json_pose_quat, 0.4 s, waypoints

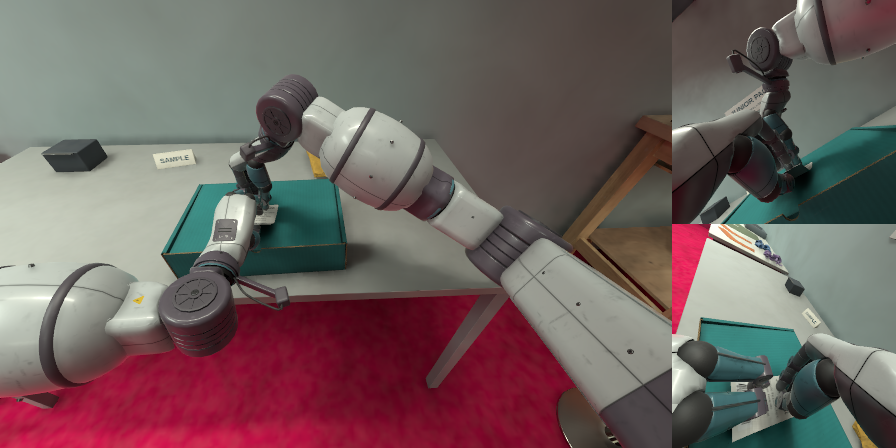R 756 127 117, -2 -2 -100, 65 76 -3, 3, tips 22 46 154, 30 70 155, 6 70 155. L 681 128 125, 77 0 -64, -64 0 -77, 16, tips 21 -39 153, 30 -75 154, 6 -75 155. Base. Head -5 42. Camera 247 -7 491, 74 -7 -67, -9 -100 0
{"right": {"position": [0.756, 0.127, 0.117], "rotation": [0.006, -0.348, -0.937, 0.014], "gripper": 0.003, "thumb": [0.022, 0.046, 0.154], "index": [0.030, 0.070, 0.155], "middle": [0.006, 0.070, 0.155]}, "left": {"position": [0.681, 0.128, 0.125], "rotation": [0.300, -0.640, 0.640, -0.301], "gripper": 0.016, "thumb": [0.021, -0.039, 0.153], "index": [0.030, -0.075, 0.154], "middle": [0.006, -0.075, 0.155]}, "base": [0.000, 0.000, 0.000], "head": [-0.089, 0.734]}

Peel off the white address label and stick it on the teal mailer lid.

{"right": {"position": [0.756, 0.127, 0.114], "thumb": [0.022, 0.047, 0.154], "middle": [0.006, 0.070, 0.154]}, "left": {"rotation": [0.303, -0.639, 0.638, -0.306], "middle": [0.005, -0.075, 0.154]}, "head": [-0.090, 0.732]}
